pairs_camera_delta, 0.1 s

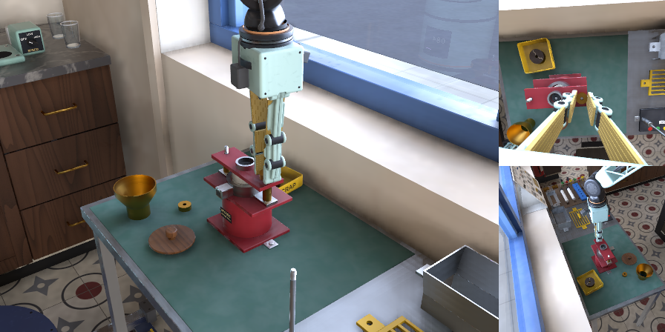R 34 0 1007, 2 87 49, 42 44 -80, 27. Base. Camera 677, -2 -87 -49

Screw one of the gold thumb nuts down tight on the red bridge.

position x=+0 y=+0 z=+0 rotation rx=+0.4 ry=+17.6 rz=+10.0 grip=-26 | base forward=+0 left=+0 turn_left=+0.0
